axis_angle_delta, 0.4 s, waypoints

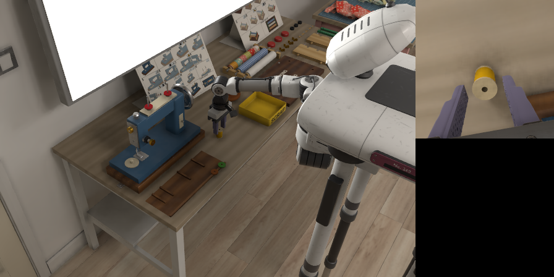R 751 -213 48, 1 0 -100, 0 100 0, 43. Base. Camera -81 960 1266, 45 -59 -66, -79 -61 0

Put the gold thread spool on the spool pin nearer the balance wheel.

position: 0.0 0.0 -1.8; rotation: -0.34 -0.93 -0.13 0.1
base: 0.0 0.0 0.0
